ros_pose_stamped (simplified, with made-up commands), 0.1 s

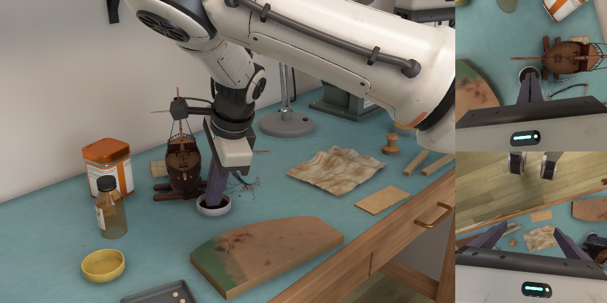R 439 33 212, 0 0 -100, 0 100 0, 128. L 521 394 25, 32 12 -94, 95 -3 32, 1. Camera -203 565 470, 87 -24 -43, -28 -96 -3
right_pose: {position: {x: 0.4392, y: 0.0330, z: 0.2117}, orientation: {x: 0.000, y: 1.000, z: 0.000, w: 0.000}}
right_gripper: {position: 0.1280}
left_pose: {position: {x: 0.5209, y: 0.3942, z: 0.0251}, orientation: {x: 0.699, y: 0.693, z: 0.158, w: 0.071}}
left_gripper: {position: 0.0015}

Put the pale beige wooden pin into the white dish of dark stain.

left_pose: {position: {x: 0.5207, y: 0.3941, z: 0.0253}, orientation: {x: 0.699, y: 0.693, z: 0.158, w: 0.071}}
left_gripper: {position: 0.0115}
